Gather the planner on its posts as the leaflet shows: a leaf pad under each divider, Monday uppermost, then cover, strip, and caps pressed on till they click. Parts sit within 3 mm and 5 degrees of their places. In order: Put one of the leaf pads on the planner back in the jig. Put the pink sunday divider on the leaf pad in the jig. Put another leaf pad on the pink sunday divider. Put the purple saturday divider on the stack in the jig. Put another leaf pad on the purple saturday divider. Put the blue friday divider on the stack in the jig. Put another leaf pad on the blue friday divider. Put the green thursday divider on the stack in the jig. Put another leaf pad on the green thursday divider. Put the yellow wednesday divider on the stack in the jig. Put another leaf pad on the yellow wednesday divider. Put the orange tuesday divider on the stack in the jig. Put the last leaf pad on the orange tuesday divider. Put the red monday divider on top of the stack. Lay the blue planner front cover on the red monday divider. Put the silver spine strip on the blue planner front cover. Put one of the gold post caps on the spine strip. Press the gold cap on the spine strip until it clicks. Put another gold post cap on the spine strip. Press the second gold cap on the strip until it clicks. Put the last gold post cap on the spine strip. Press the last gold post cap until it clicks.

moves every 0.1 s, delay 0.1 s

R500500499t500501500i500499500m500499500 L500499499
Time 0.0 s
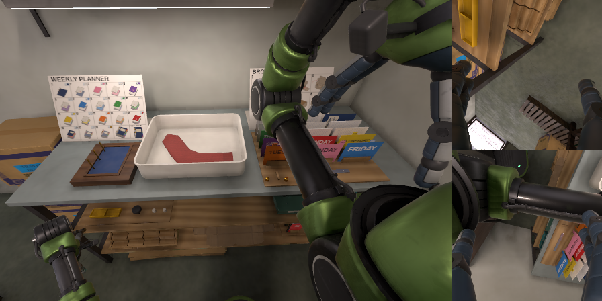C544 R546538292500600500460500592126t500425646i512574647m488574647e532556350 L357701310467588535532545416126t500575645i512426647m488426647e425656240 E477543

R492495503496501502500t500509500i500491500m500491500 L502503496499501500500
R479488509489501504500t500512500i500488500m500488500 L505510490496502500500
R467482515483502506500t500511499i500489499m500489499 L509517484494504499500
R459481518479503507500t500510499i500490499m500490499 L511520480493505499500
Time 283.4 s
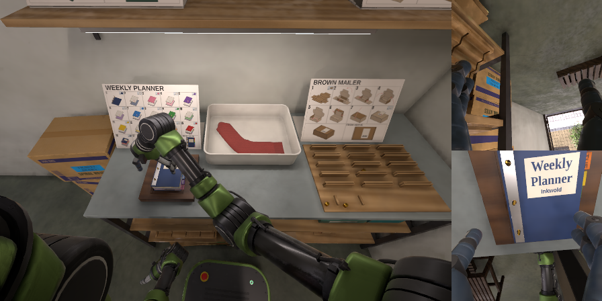C553 R441648339500600501600500498109t500436646i512563647m488562647e513628284 L418765269452587513448484416126t500575645i512426647m488426647e451654220 E506553

R563500490500509500500t500511499i500490499m500490499
R564501490500509500500t500511500i500489500m500489500
R564502490500509499500t500512500i500488500m500488500
R564503490500510499500t500513500i500488500m500487500
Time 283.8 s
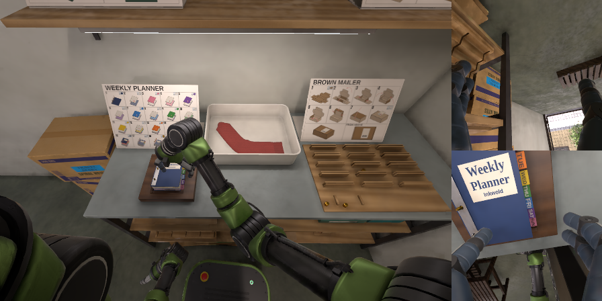C553 R461648336499600502599501488083t500449645i512550647m488550647e525639279 L418765269452587513448484416126t500575645i512426647m488426647e450654220 E506553

R564503490500510499500t500512500i500488500m500488500
R564503490500510500500t500512500i500488500m500488500
R564503489500509500500t500512500i500488500m500488500
R564503490500509499500t500512500i500488500m500488500
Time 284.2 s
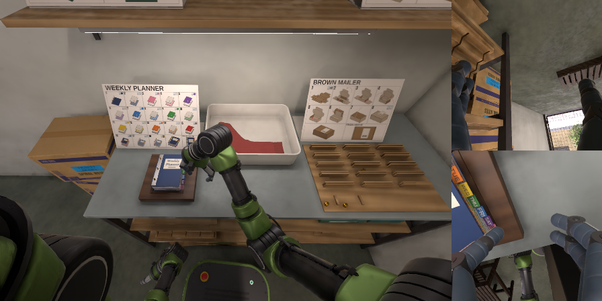C553 R482649334499600503597502476053t500465645i512535647m488535647e537646272 L418765269452587513448484416126t500575645i512426647m488426647e450654221 E506553

R564503490500509499500t500501500i500499500m500499500
R564504490500510499500t500508498i500493499m500494499
R563504490500510500500t500504500i500495500m500495500
R563504490500510500500m500495500
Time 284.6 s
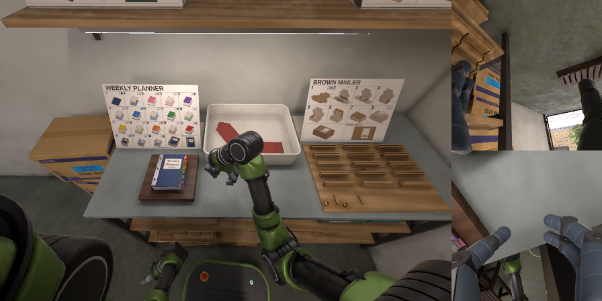C553 R504651331499600503594502466036t500474645i512527646m488527646e547652265 L418765269452587513448484416126t500575645i512426647m488426647e450654221 E506553

R563504490500510499500t500503500i500497500m500497500
R563504490500510499500t500512496i500491497m500491497
R563504490499511499500t500500501i500499500m500499500
R563504490499511499500t500497501
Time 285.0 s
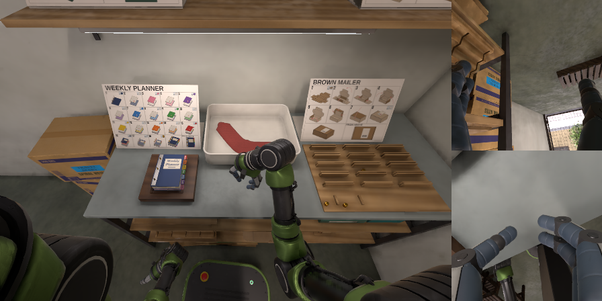C553 R525652328499600503589502455021t500482643i512520645m488519645e556655257 L418765269452587513448484416126t500575645i512426647m488426647e450654221 E506553

R563504490499511500500t500494502
R563504490500511499500m500502501
R563504490500511499500
R562504490500512499500
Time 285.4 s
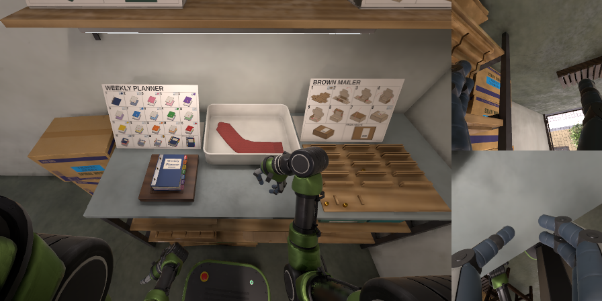C553 R546654325499600503583502444029t500476645i512523646m488522647e561656251 L417765269452587513448484416126t500575645i512426647m488426647e450654221 E506553

R562504491499512499500
R563505491499512499500
R563505491499513500500
R563506491500514500500
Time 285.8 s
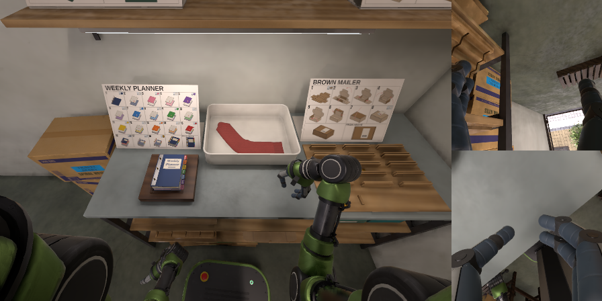C553 R567655322500600502574501433029t500476646i512523646m488523647e564657247 L417765269452587513448484416126t500575645i512426647m488426647e450654221 E506553

R562507490499515499500
R562508490499515499500
R561510491499516499500
R559513492499518499500
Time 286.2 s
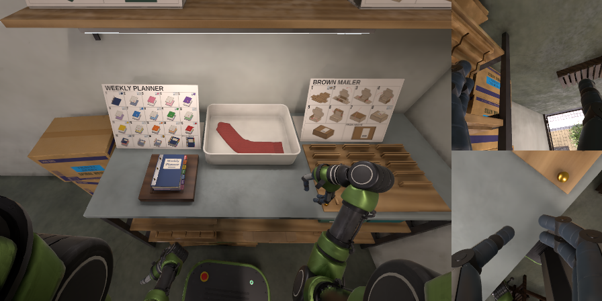C553 R588658319500600501562501421029t500476646i512523646m488523647e567657246 L417765269452587513448484416126t500575645i512426647m488426647e450654221 E506553

R549517493499518499500
R535520495499516499500
R520516497499512499500
R509510498
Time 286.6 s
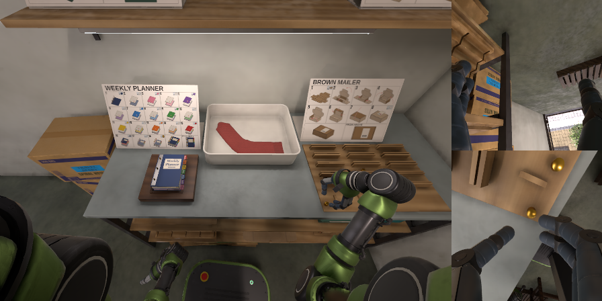C553 R604664317500600500545500411029t500476646i512523646m488523647e568657246 L417765269452587513448484416126t500575645i512426647m488426647e450654221 E506553

hold
hold
hold
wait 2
R499499500
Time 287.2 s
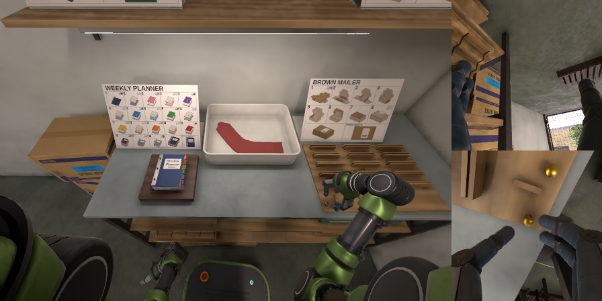C553 R605666317500600500541499409029t500476646i512523646m488523647e568657245 L417765269452587513448484416126t500575645i512426647m488426647e450654221 E506553

R498499500
hold
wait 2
R499504499501500501500t500502500i500499500m500498500
R500510499t500505500i500495500m500495500
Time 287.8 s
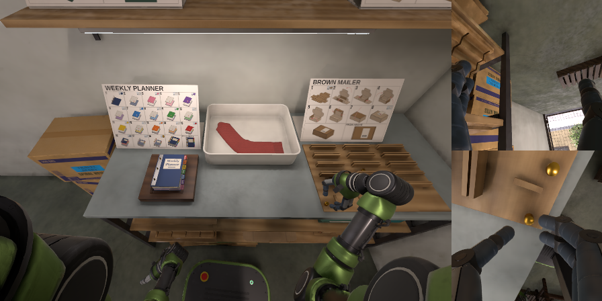C553 R605665317500600500541499409029t500476646i512523646m488523647e568657245 L417765269452587513448484416126t500575645i512426647m488426647e450654221 E506553

R500517498t500505500m500494500
R500520499t500505500i500495500m500494500
R499517499t500505500i500495500m500494500
R500512499t500505500i500495500m500494500
